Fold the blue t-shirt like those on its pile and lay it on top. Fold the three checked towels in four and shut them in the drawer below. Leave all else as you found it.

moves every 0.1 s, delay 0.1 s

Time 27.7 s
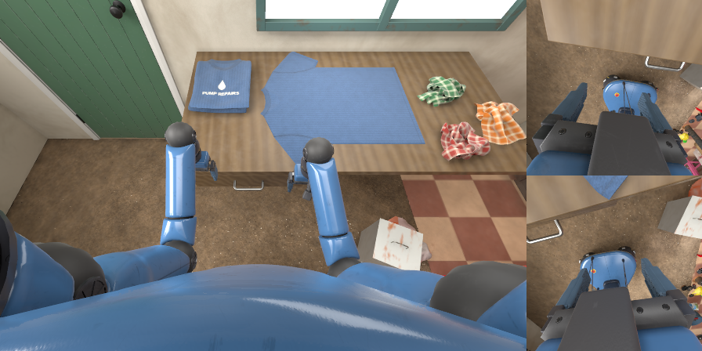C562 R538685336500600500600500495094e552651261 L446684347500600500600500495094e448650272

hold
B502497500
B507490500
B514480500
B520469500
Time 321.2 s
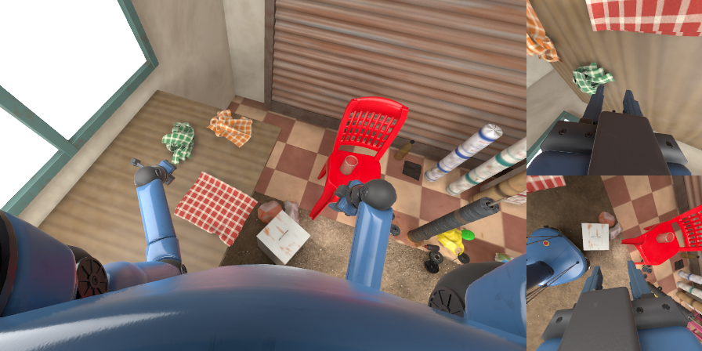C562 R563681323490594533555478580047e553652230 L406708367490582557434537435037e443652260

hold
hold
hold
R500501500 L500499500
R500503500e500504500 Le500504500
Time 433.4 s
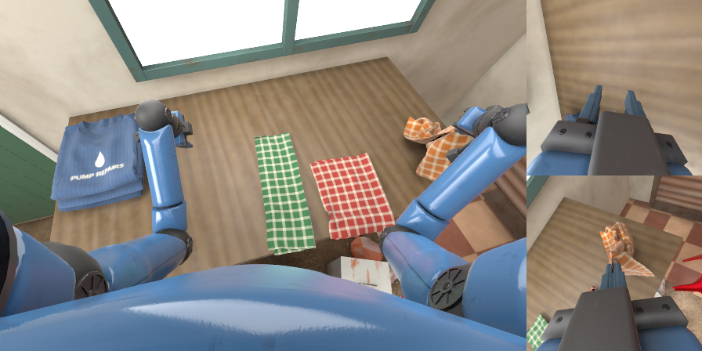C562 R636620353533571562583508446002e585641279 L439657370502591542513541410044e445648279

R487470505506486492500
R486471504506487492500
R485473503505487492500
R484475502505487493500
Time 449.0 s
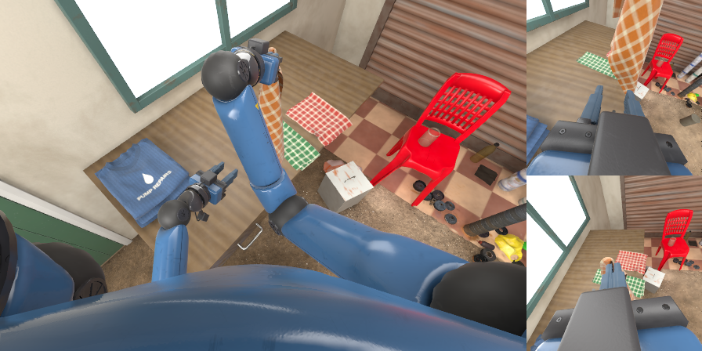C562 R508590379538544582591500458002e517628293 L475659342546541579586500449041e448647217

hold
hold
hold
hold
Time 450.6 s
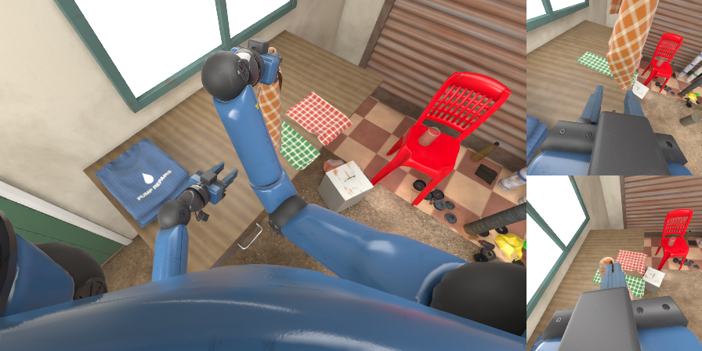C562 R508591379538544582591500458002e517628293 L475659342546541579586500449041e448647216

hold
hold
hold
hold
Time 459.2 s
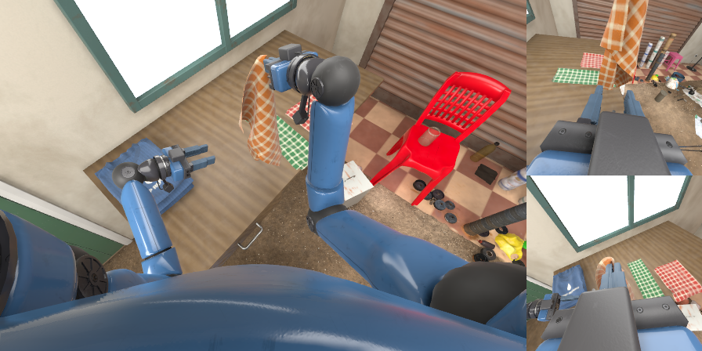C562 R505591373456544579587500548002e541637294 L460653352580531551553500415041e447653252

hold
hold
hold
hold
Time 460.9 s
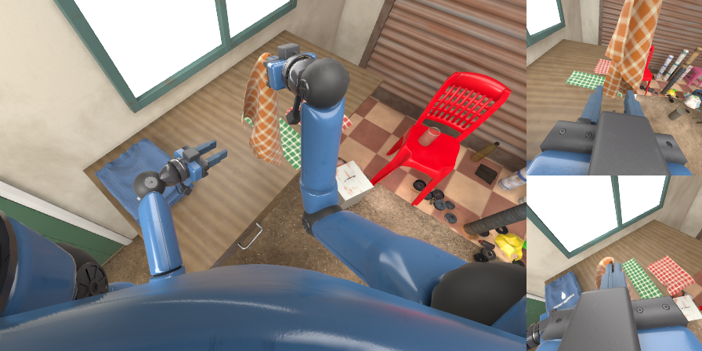C562 R507591375470544585594500533002e537637292 L470649356564527572574501433041e451652238

R503500502500508500500 L515493504501487499500
R504499502500508500500 L515493505502487499500
R504499502500508500500 L515493505502487499500
R504500503500508500500 L514493504501487499500
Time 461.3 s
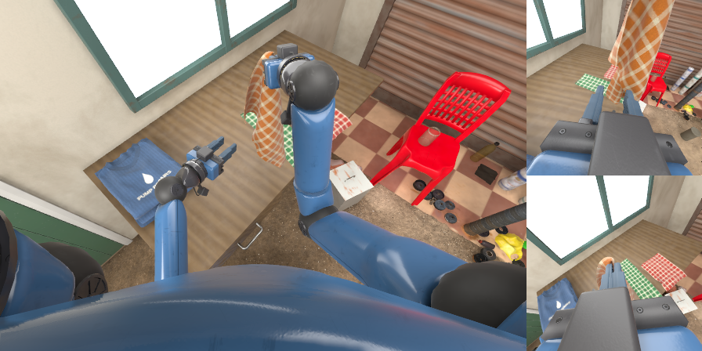C562 R509590376481544588598500521002e535636292 L477646358549525584586501449038e448651231

R503500503500508499500 L514493504501488499500
R503499502500508500500 L513493504502489499500
R503499502500507500500 L512495504502489499500
R503500502500506500500 L511496503501490500500
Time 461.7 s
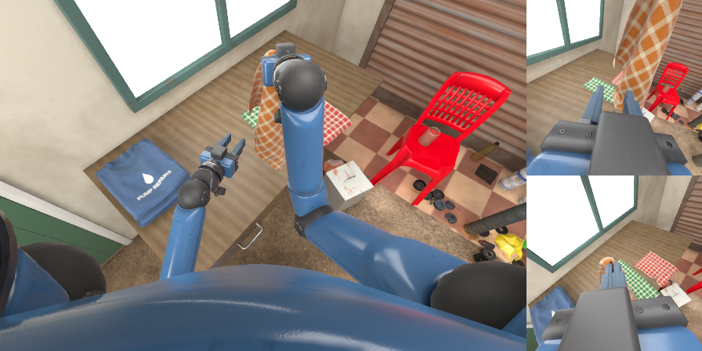C562 R510590378491544589599500510002e532635292 L483644360534522591594500465038e443651231

R503500501500506500500 L510495503501491500500
R503500501500505500500 L508495503501492499500
R502500501500504500500 L507496502501493499500
hold
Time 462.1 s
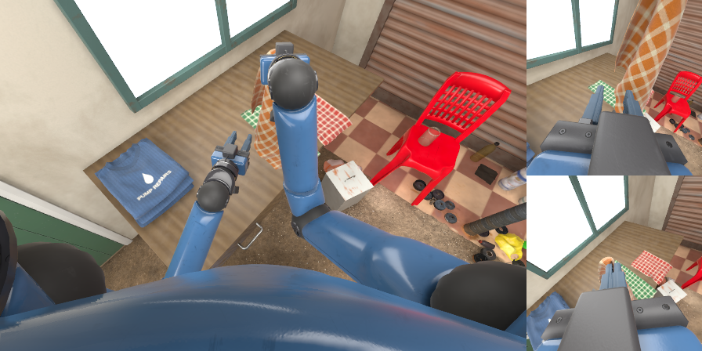C562 R512591378498544590600500503002e531635292 L487642361523521595597500477038e441651235

L501499500
hold
hold
hold
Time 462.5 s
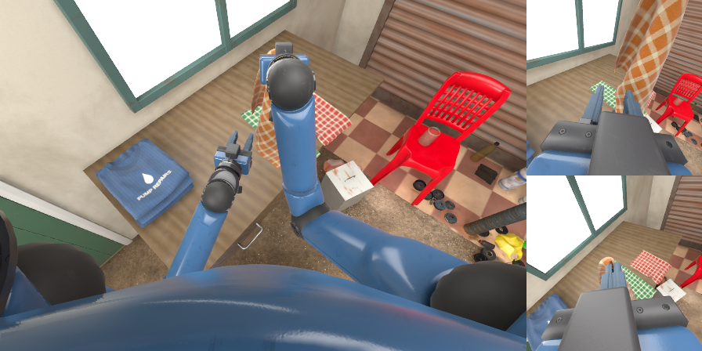C562 R511591378498544590600500502002e530635292 L487641361522520595597500478038e441651235

hold
hold
hold
hold
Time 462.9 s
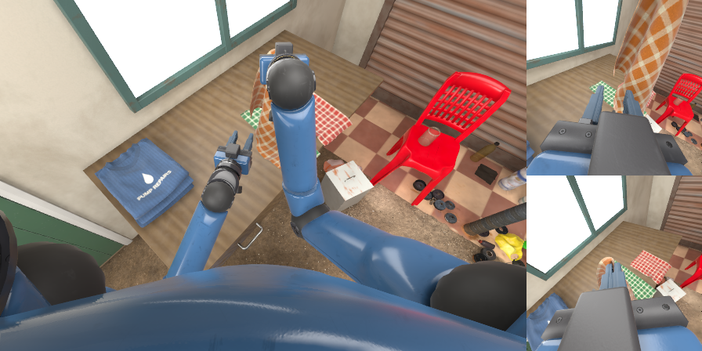C562 R511591378498544590600500502002e530635292 L487642361522521595597500478038e441651235

hold
hold
hold
hold
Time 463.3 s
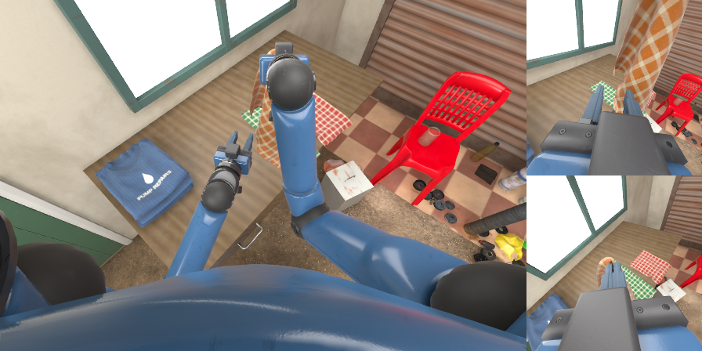C562 R511591378498544590600500502002e530635292 L487641361522521595597500478038e441651235

hold
hold
hold
hold
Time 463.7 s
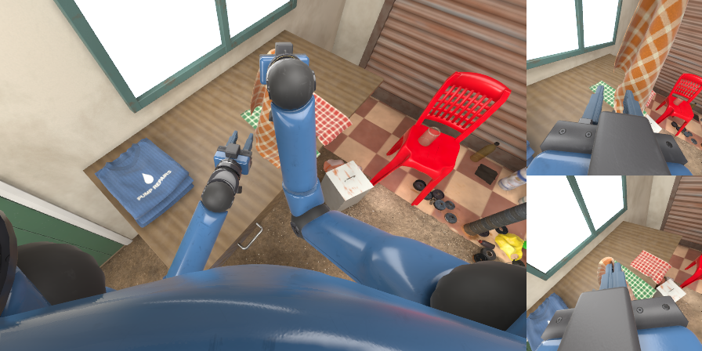C562 R511591378498544590600500502002e530635292 L487642361522521595597500478038e441651235

hold
hold
hold
hold
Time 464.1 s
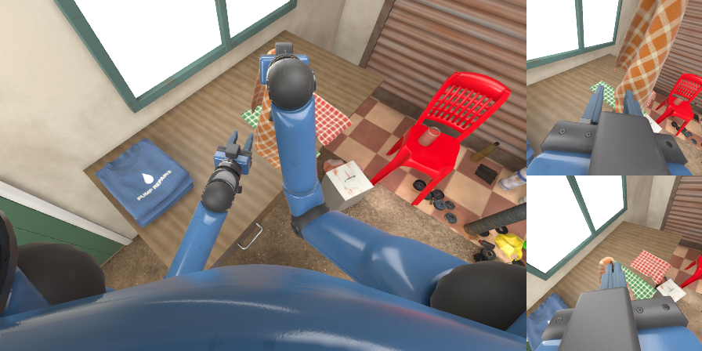C562 R511591378498544590600500502002e530635292 L487642361522521595597500478038e441651235

hold
hold
hold
hold
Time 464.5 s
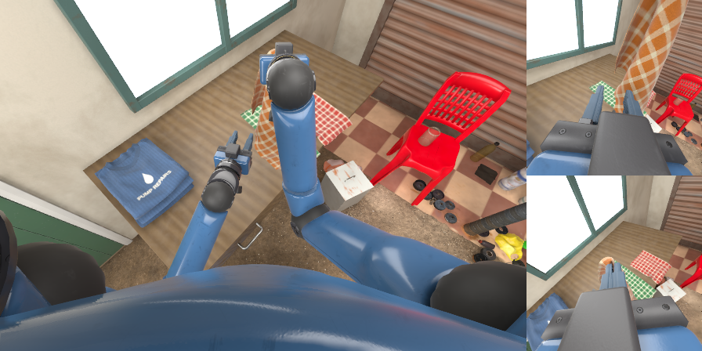C562 R511591378498544590600500502002e530635292 L487642361522521595597500478038e441651235

hold
hold
hold
hold
hold
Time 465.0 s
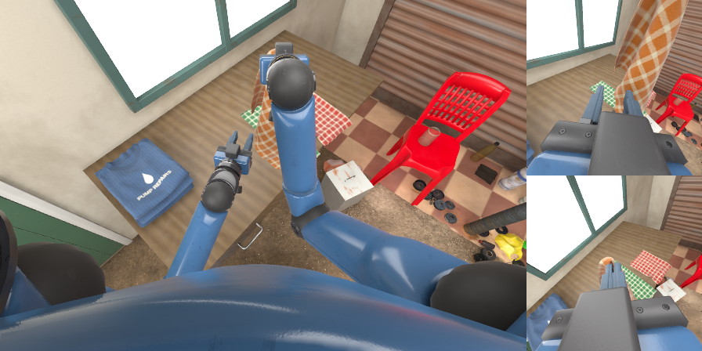C562 R511591378498544590600500502002e530635292 L487642361522521595597500478038e441651235

hold
hold
hold
hold
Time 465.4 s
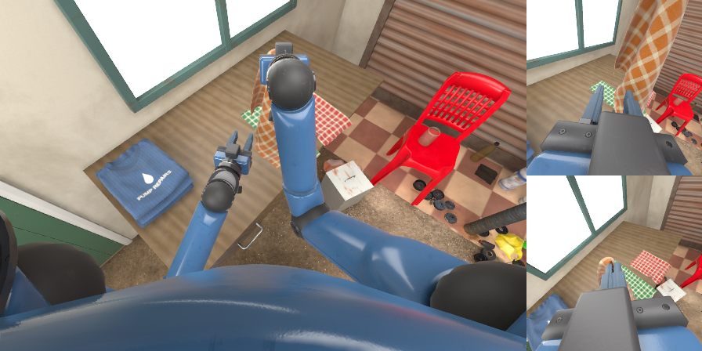C562 R511591378498544590600500502002e530635292 L487642361522521595597500478038e441651235

hold
hold
hold
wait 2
L501500507
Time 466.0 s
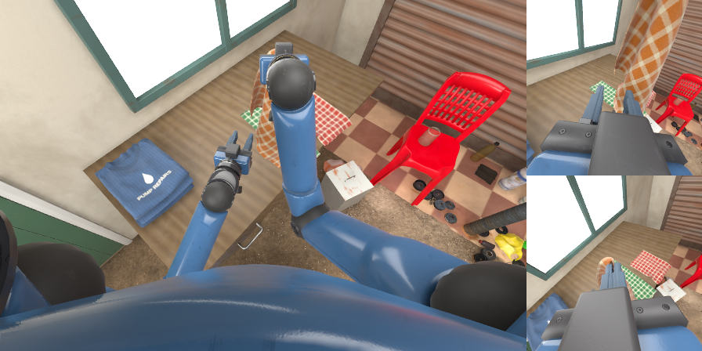C562 R511591378498544590600500502002e530635292 L487642361522521595597500478038e441651235

L503500514500500500497
L504501519
L504502522
L504502524
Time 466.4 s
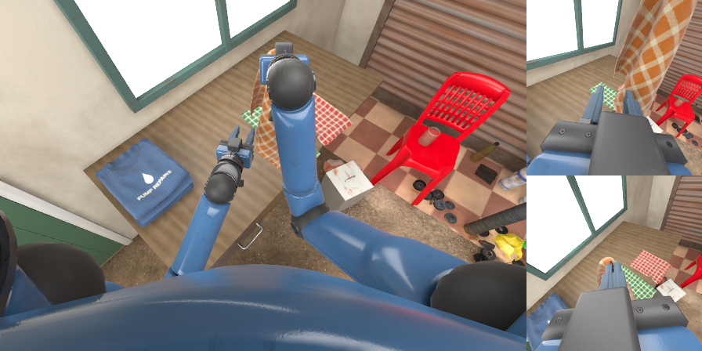C562 R511591378498544590600500502002e530635292 L489642369522520595597500478038e445652242

L505502525
L505502525
L505502525
L505503524500500500496
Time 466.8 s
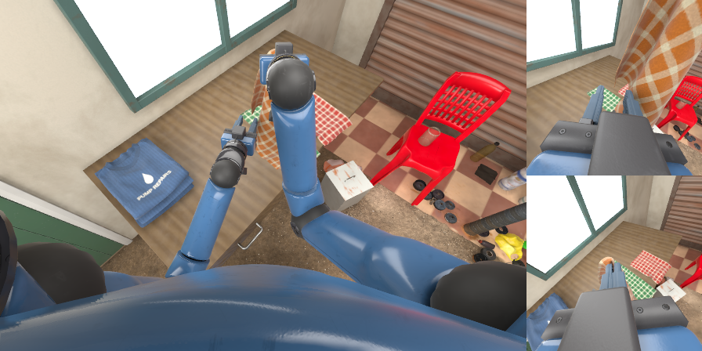C562 R511591378498544590600500502002e530635292 L491643380522520595597500478035e449653253

L505504523
L505503521
L504503518
L503503515
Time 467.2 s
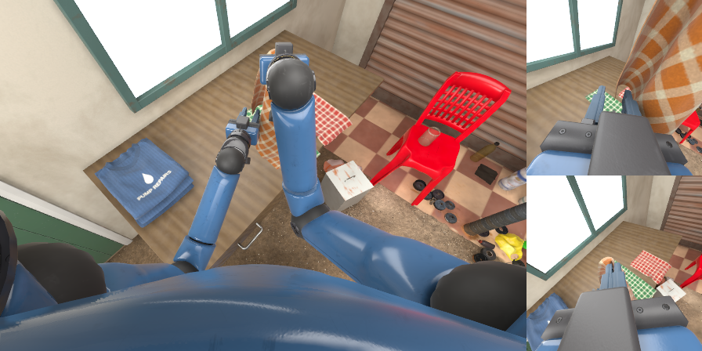C562 R511591378498544590600500502002e530635292 L493645390522520595597500478033e452652261

L503502511
L502501506
hold
hold
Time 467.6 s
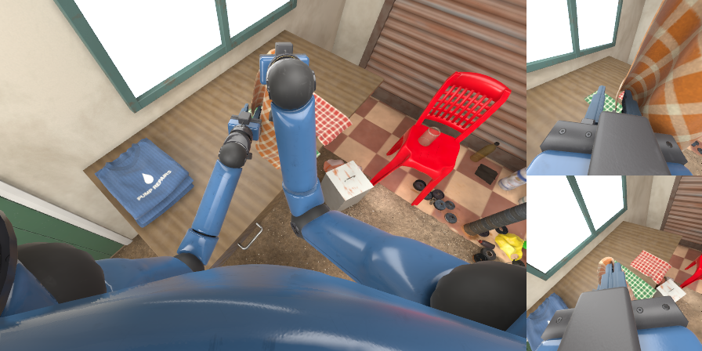C562 R511591378498544590600500502002e530635292 L494646393522520595597500478033e453651264

hold
hold
hold
hold
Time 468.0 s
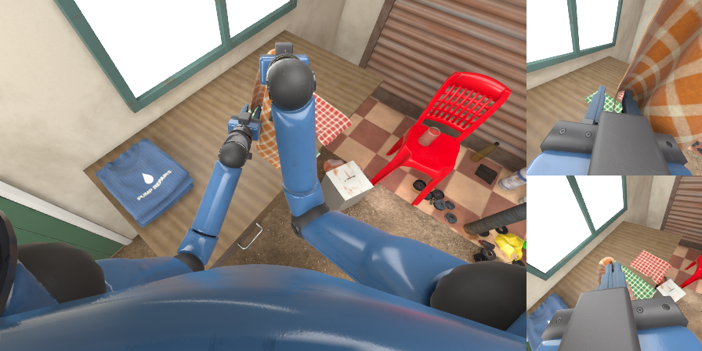C562 R511591378498544590600500502002e530635292 L494646393522520595597500478033e453651264

hold
hold
L500499499500500500467
hold
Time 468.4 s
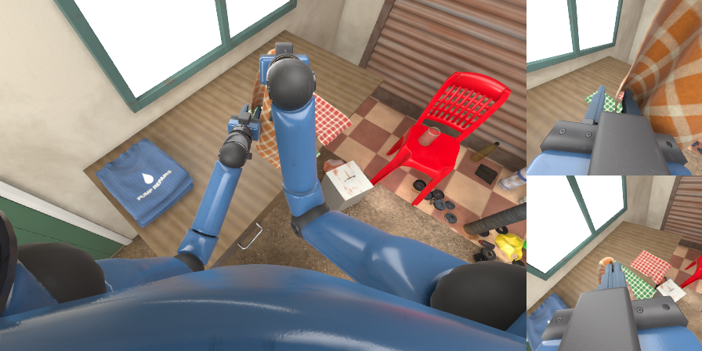C562 R511591378498544590600500502002e530635292 L494645393522520595597500478033e453651264

L500500500
hold
hold
hold
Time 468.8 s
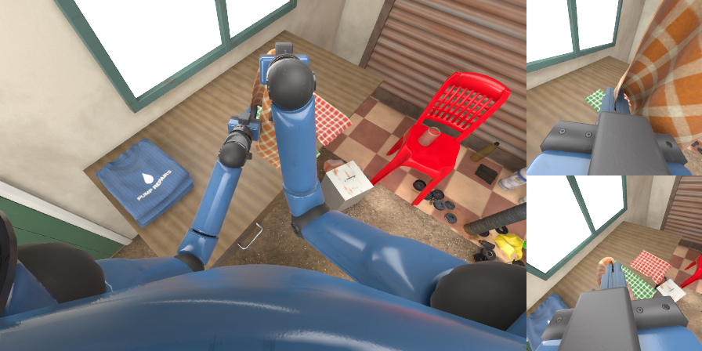C562 R511591378498544590600500502002e530635292 L494646393522521595597500478006e453651264

hold
hold
hold
hold
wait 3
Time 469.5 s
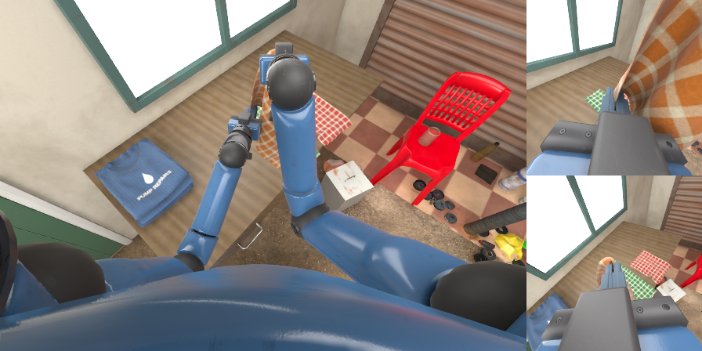C562 R511591378498544590600500502002e530635292 L494646393522520595597500478006e453651264

hold
hold
R499499498500500499500 L496497500499501503500
R498500497500499498500 L493494500499502506500
R498500496500498498500 L491492500499503508500
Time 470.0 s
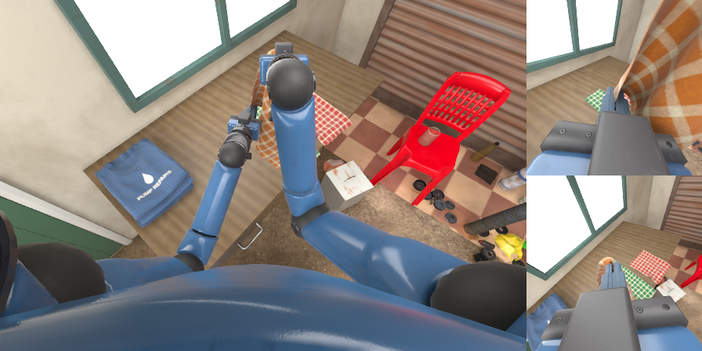C562 R511591378498544590600499503002e530635291 L493645393522522595597503477006e453651264

R498500495500499498500 L490491500499503509500
R497500494500499498500 L489491500499503509500
R497500494499498497500 L489490501499504510500
R497500494499498497500 L488490501499504511500
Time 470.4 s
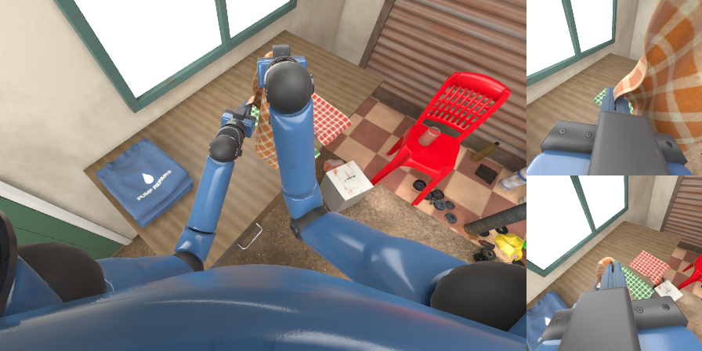C562 R510591376497544590600496505002e530635291 L488641393524526594595515472006e453651266

R497501494500498497500 L488490500499504511500
R497502493500498497500 L487490500499504512500
R496501492499498497500 L486489500498505513500
R496501492499498496500 L486489500498505513500
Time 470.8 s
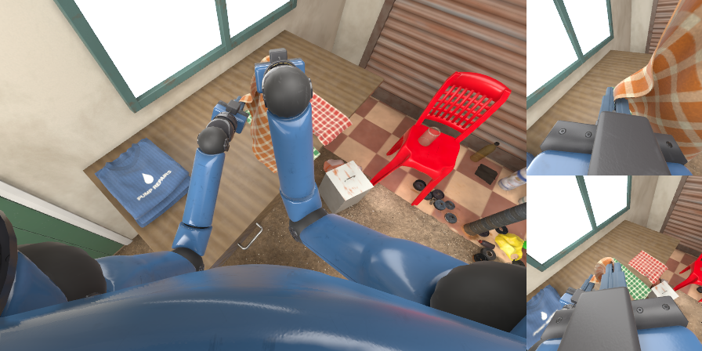C562 R509592373497545589599491508002e529636289 L483637393524532591588531465006e452650269

R496501492500497496500 L486489500499505513500
R496502492500497496500 L486489500499505514500
R496503491499498496500 L485489500498505515500
R496503490499498496500 L485490499498505515500
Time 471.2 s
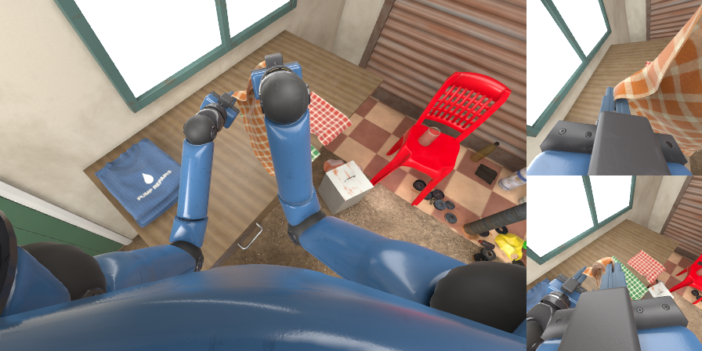C562 R507592369496546589598485512002e528637287 L476632393524539589577548458006e452649274

R496503490499497496500 L485489499498505515500
R495503490499497496500 L486490498498506516500
R495503490499497496500 L486490497498506516500
R495504490499497496500 L487491496498506516500
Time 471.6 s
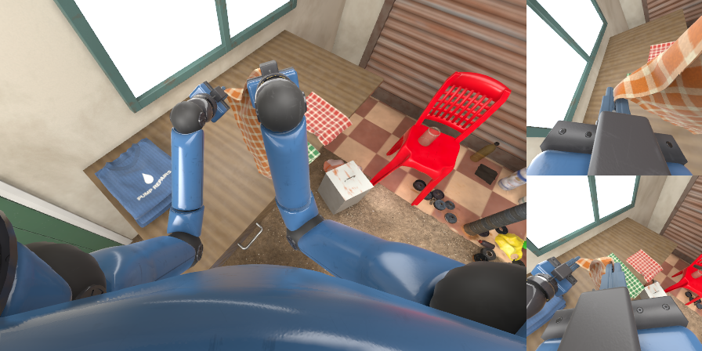C562 R505594365495548588596480517002e527638285 L470628393521547586560563450006e451648279

R495504489499497495500 L488492496498506517500
R496504489500497495500 L488492495498506517500
R495504489500497496500 L489493494498506517500
R495505489499497496500 L490494494498507516500
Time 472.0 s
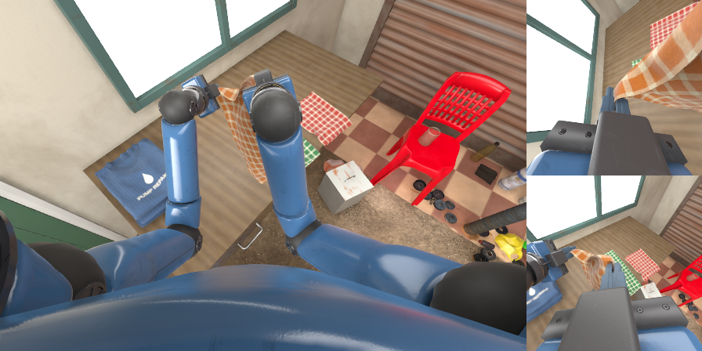C562 R503596360494549587594473521002e527639281 L464624391516554582537574444006e451646284

R495505489498497495500 L492495493498507514500
R495506488498497495500 L492495492498508513500
R495506488498497495500 L492496492498509512500
R495507488498497495500 L493496492498509511500
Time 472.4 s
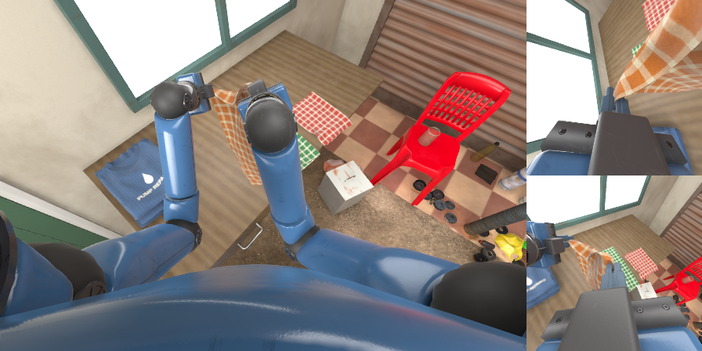C562 R500598355494552585591467526002e526640279 L461622388513560579513578439006e450645286

R495507488498497496500 L494496492497509511500
R495508488498496496500 L494496493497509511500
R496509488498496495500 L493496493498509511500
R496509488497497495500 L493497493498508511500
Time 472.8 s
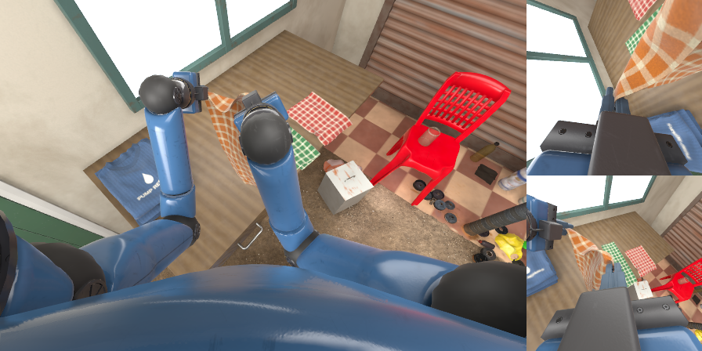C562 R498602350493555583587462532002e526642275 L458621385514565575491576436006e449643289

R496509488497498496500 L494497493498508511500
R495509489498497496500 L494496493498508510500
R495510489498497496500 L494497494498508510500
R496510489498497496500 L494498494498508510500
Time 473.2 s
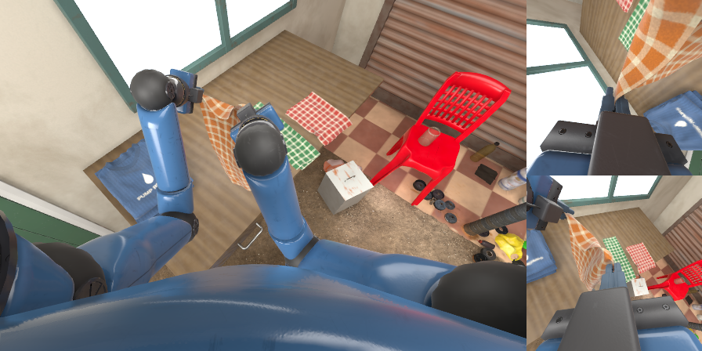C562 R496606345493558581583457537002e526643272 L455619382512569571471571436006e448642292

R497509489499497496500 L494498494498507509500
R497509489499497496500 L495498494498507509500
R496509489498498496500 L495498494498507509500
R496509490498498497500 L495498495499506508500
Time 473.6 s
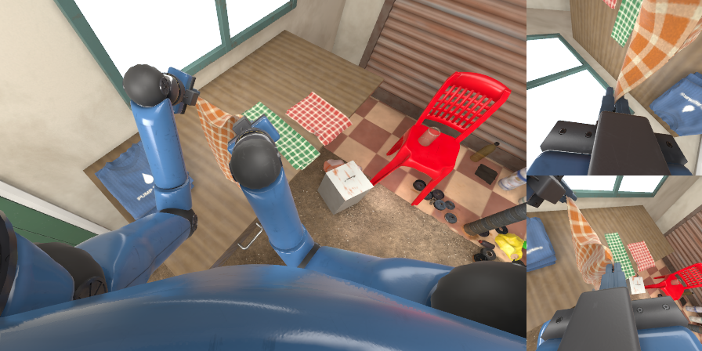C562 R495610341494560580578453541002e527645268 L452619379510573568454564438006e447641293

R497509491498498497500 L495499495499506508500
R497508492499498497500 L496500496498506507500
R497508492499498497500 L497500496498505507500
R497508492499498497500 L497500496499505506500
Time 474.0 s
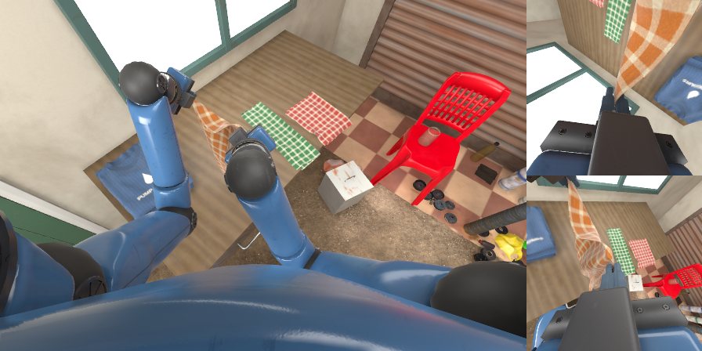C562 R493614337494562578575451545002e529646265 L450618377507575566442557442006e447641294

R498507492499498497500 L497499496499505506500
R498506493499498498500 L496499496499504506500
R498505494499499498500 L497499497499504505500
R499503496
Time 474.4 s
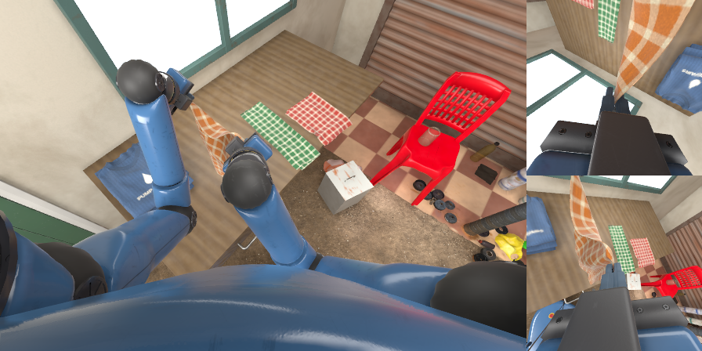C562 R492617334494564577572449548002e530647263 L449618375505576564433550445006e447640295

hold
R500500500 L500500500
hold
hold
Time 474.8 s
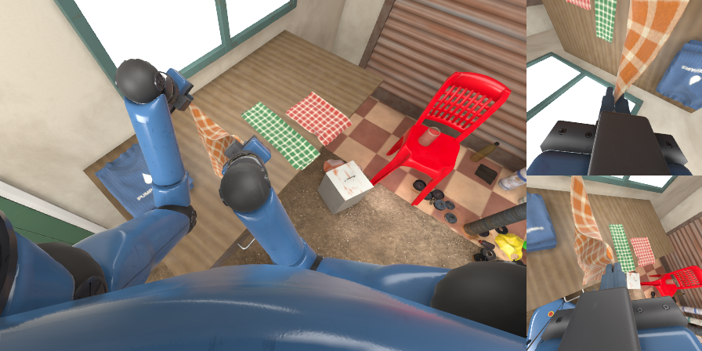C562 R492618333495564577571448548002e530647262 L449618375505577564432549446006e447640295

hold
hold
hold
hold
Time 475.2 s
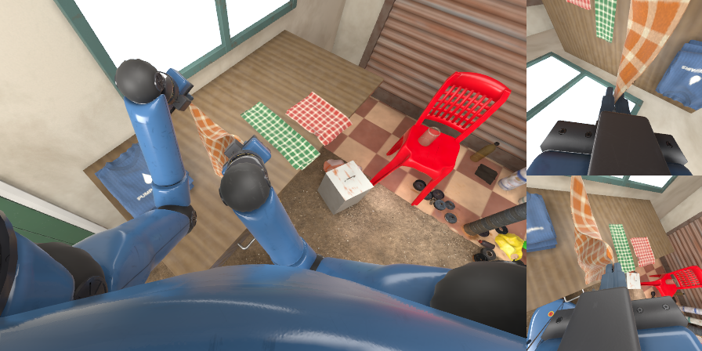C562 R492618333495564577571448548002e530647262 L449618375505577564432549446006e447640295

hold
hold
hold
hold
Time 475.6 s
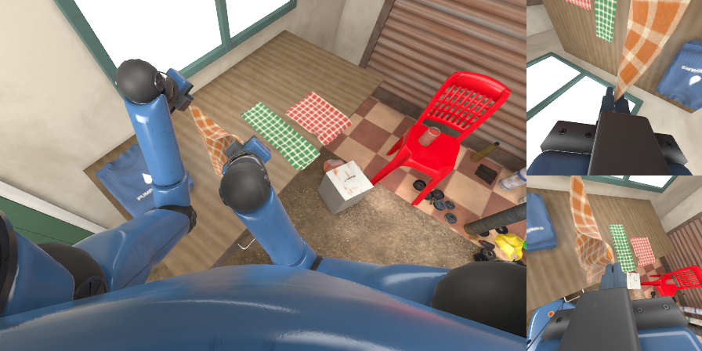C562 R492618333495564577571448548002e530647262 L449618375505577564432549446006e447640295

hold
hold
hold
hold
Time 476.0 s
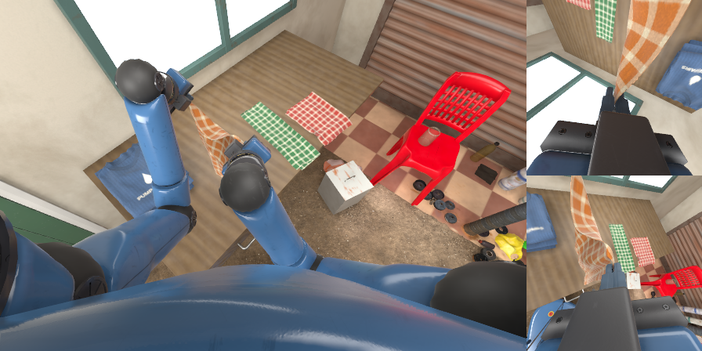C562 R492618333495564577571448548002e530647262 L449618375505577564432549446006e447640295

hold
hold
hold
hold
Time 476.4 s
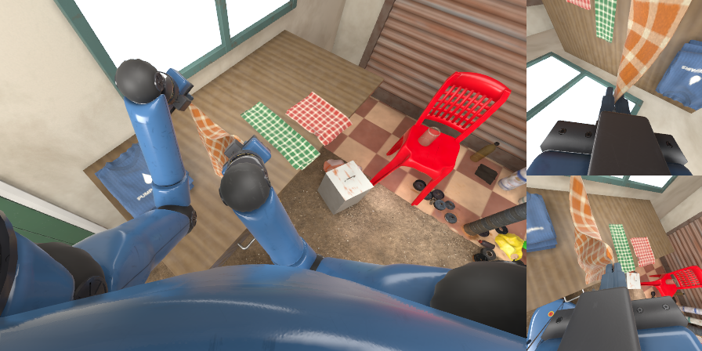C562 R492618333495564577571448548002e530647262 L449618375505577564432549446006e447640295

hold
hold
hold
hold
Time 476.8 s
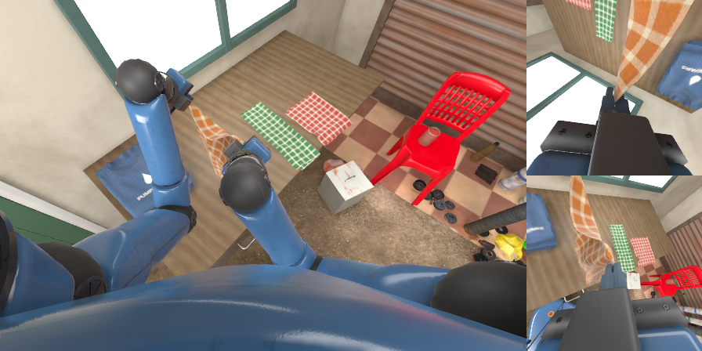C562 R492618333495564577571448548002e530647262 L449618375505577564432549446006e447640295

hold
hold
hold
hold
hold
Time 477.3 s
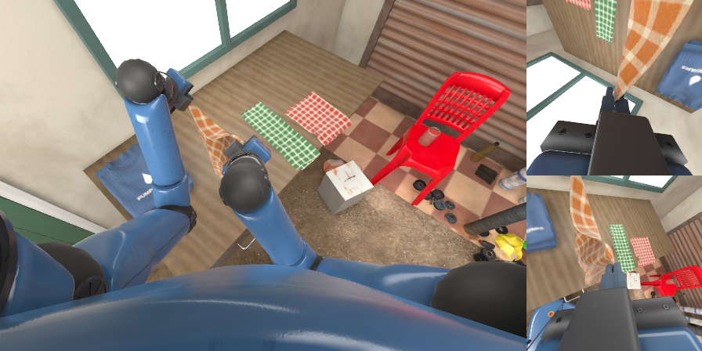C562 R492618333495564577571448548002e530647262 L449618375505577564432549446006e447640295

hold
hold
hold
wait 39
R501501500500503503500 L500500500
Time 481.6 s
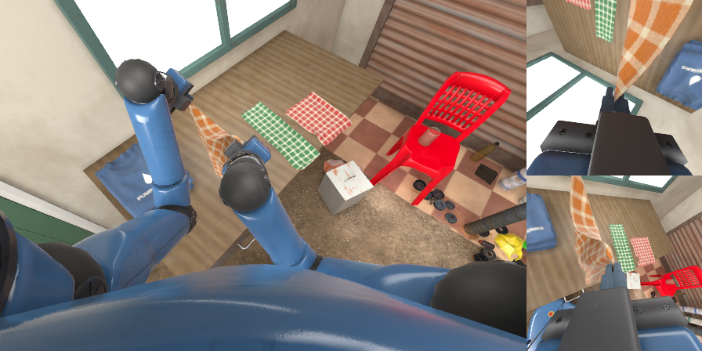C562 R492618333495564577571448548002e530647262 L449618375505577564432549446006e447640295

R502501500499506506500 L500501501
R502502500499508508500 L500502503
R502502500499510509500 L499502503499500500500
R503502500499511510500 L499502503
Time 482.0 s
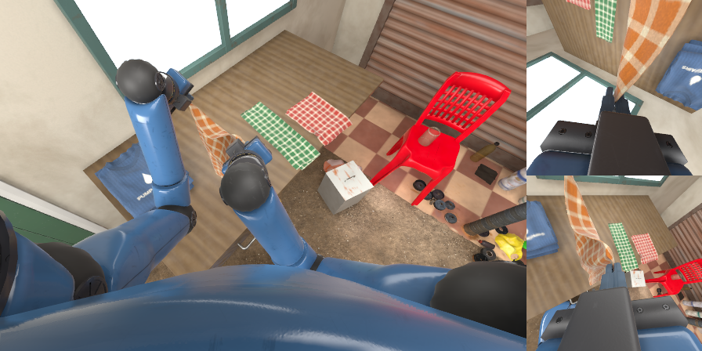C562 R492619333496564576580456541002e530647262 L448619376505577564432549446006e447640295

R503502500499512511500 L499503504499500499500
R504503499499513511500 L499503504
R504503499499513511500 L499502504499501499500
R503503500499512511500 L499502503
